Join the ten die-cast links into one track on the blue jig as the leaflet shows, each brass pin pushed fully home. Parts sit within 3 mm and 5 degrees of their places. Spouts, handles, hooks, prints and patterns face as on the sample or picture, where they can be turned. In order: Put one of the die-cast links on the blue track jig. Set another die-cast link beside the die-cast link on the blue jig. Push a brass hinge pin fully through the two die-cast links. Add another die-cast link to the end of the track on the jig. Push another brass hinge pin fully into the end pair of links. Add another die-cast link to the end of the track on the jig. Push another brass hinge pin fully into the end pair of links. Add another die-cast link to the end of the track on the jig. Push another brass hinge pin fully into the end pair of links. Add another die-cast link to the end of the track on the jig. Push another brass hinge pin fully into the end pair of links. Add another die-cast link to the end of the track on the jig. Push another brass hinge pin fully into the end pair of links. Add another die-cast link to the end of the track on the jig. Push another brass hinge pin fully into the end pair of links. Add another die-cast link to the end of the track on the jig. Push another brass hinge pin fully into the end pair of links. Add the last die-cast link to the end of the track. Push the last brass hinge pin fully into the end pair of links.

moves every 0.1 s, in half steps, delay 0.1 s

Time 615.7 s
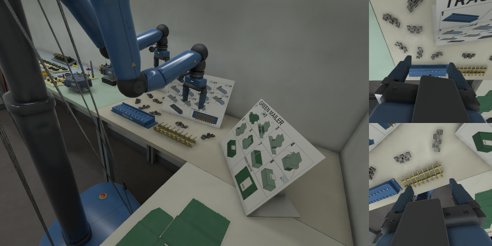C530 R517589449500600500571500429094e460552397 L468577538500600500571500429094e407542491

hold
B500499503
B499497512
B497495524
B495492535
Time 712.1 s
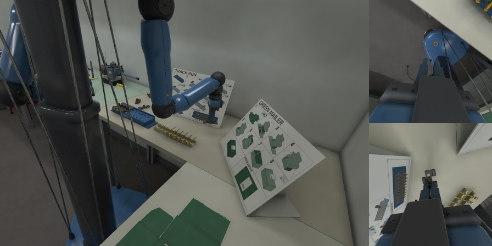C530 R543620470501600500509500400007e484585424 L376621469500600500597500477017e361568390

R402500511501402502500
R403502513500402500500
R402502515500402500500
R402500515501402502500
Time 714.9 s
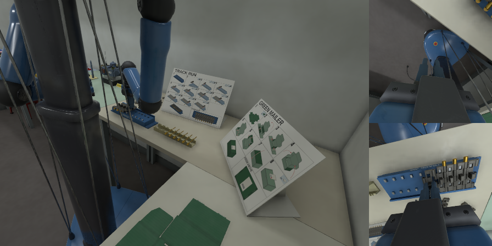C530 R428624497500600500417500555007e469584430 L376621468500600500597500477017e361568390

R496502506
R498506505502500499500
R501510502
R499512498
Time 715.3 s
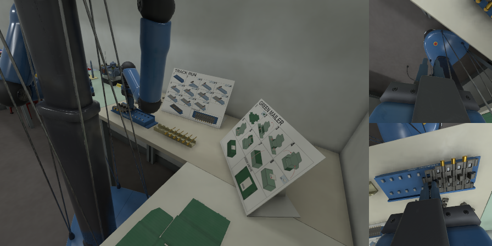C530 R428625498500600501417500555007e468584431 L376621468500600500597500477017e361568390

R499510498
R500514500
R500518500
hold
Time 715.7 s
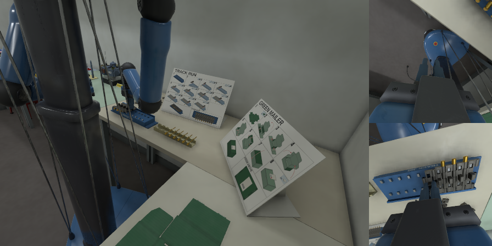C530 R428626498500600501417499555007e469584431 L376620468500600500597500477017e361568390

R500520500497500499500
hold
hold
hold
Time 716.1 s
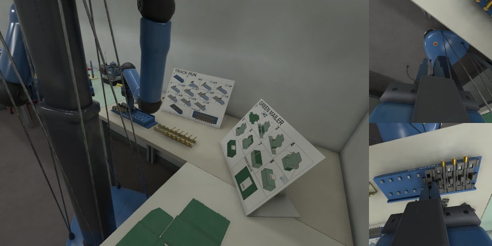C530 R428626497500600501417500555007e468584431 L376621468500600500597500477017e361568390

R500504500
R500492500
R500486500
R499484498
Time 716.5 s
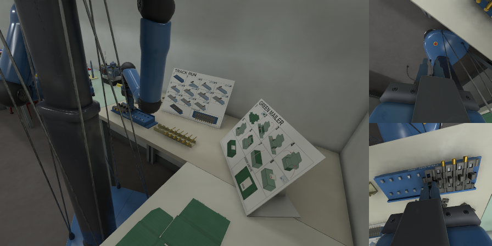C530 R427625498500600500417500555007e468584431 L376621469500600500597500477017e361568390

hold
hold
hold
hold
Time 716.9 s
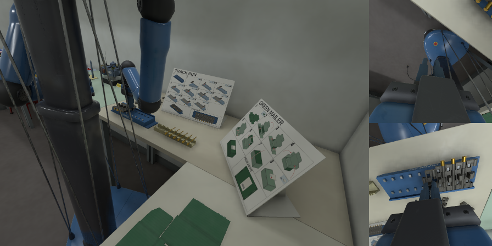C530 R427623497500600500417500555007e468584431 L376620468500600500597500477017e361568390

R501502502
R501506502
R502508499
R501510497
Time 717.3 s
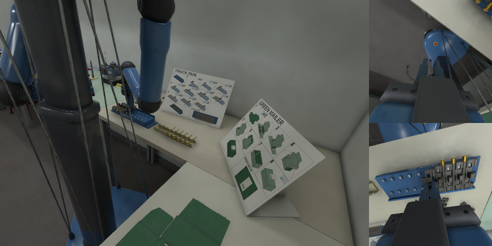C530 R428624498500600500417500555007e468584431 L376621469500600500597500477017e361568390

R500512500
R500512500
R500516500
R500520500
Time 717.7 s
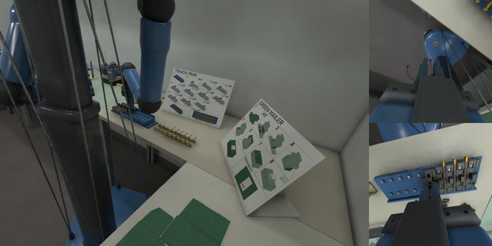C530 R428626497500600501417500555007e468584431 L376620468500600500597500477017e361568390

R500522500
hold
hold
R500506500
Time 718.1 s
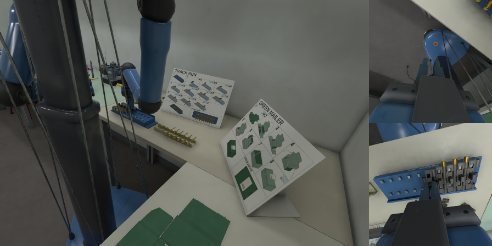C530 R428626497500600501417499555007e469584431 L376621468500600500597500477017e361568390

R500492500
R500486500
R500484500
R499490498
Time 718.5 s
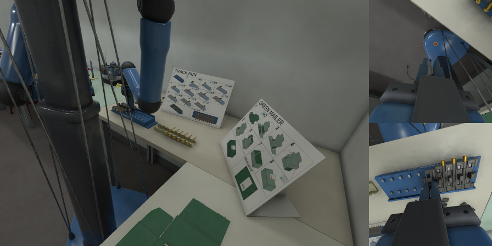C530 R428624498501600500417500555007e468584431 L376621469500600500597500477017e361568390

hold
hold
hold
R500502500
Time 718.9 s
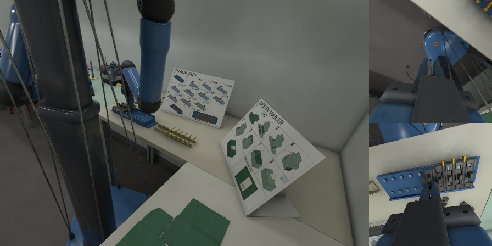C530 R428623497500600500417500555007e468584431 L376621468500600500597500477017e361568390

R499506498499502503500
R499508498
R500510500
R500512500
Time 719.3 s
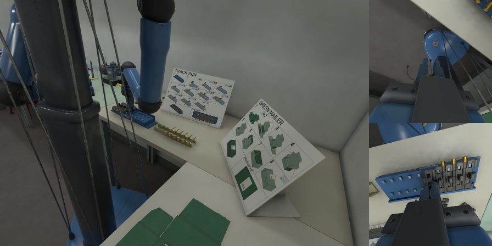C530 R427625497499600500417500556007e469584431 L376621468500600500597500477017e361568390

R500512500
R500512500
R500512500
R500508500
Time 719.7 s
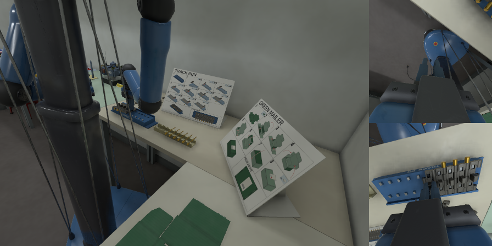C530 R428628497499600500417500556007e469584430 L376621468500600500597500477017e361568390

hold
hold
R500504500500500500511
hold
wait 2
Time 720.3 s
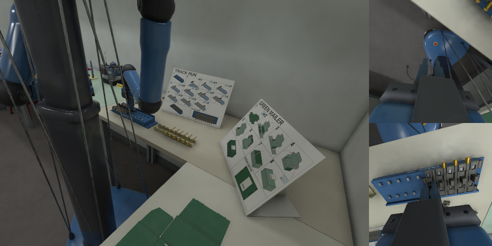C530 R427628497499600500417500556013e469584430 L376621468500600500597500477017e361568390

hold
hold
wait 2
R500484500
R500468500
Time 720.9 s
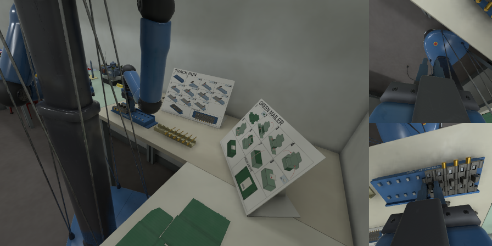C530 R428628497499600500417500556018e469584430 L376621468500600500597500477017e361568390

R502464499
R504468494500506500500
R517480483500524500500
R532494470499546498500
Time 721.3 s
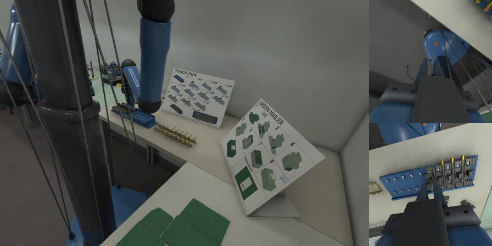C530 R428621496499600500420499559018e469584431 L376621469500600500597500477017e361568390

R547500454499568498500
R560502443500584500500
R563500438500590500500
R563500438500592500500
